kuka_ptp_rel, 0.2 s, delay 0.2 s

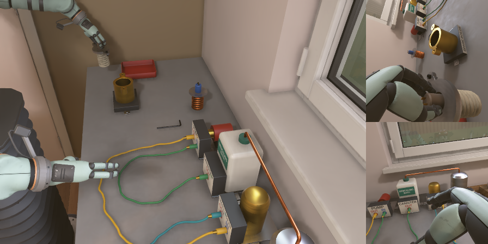R joints -13 39 1 138 50 -59 87, 382 -239 245, 36 70 -62, 89 -45 2, 81, tips 13 -10 103, 18 89 104, 3 90 105. L joints -17 72 8 91 117 -50 -66, 379 550 172, 31 23 -92, -65 76 -3, 18, tips 14 -23 104, 20 -54 106, 5 -55 105. Torso joints 310. Base. Camera 473 -740 751, 16 76 -63, 98 -21 1

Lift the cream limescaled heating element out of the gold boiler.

R: PTP_REL {A1 0.02, A2 -0.05, A3 -0.05, A4 0.00, A5 -0.07, A6 -0.03, A7 0.01}
L: PTP_REL {A1 1.44, A2 -2.64, A3 -1.36, A4 -2.35, A5 -0.88, A6 0.13, A7 -2.49}
L: GRIP(3.7)
